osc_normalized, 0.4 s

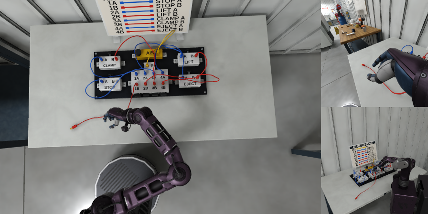R 307 -386 1078, 4 74 -68, 100 -7 -3, 14, tips 13 21 104, 13 58 105, 5 37 62, -8 34 56, -18 33 50. Base. Camera 103 -521 2113, 8 -7 -99, -74 -67 -1

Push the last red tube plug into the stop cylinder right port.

[0.449, 0.312, -0.391, -0.111, 0.009, -0.175, 0.66, 0.000, 0.000, 0.000, 0.000, 0.000, 0.000, 0.000, 0.000, 0.000, 0.000, 0.000, 0.000, 0.000, 0.000, 0.000, 0.000, 0.000, 0.000]
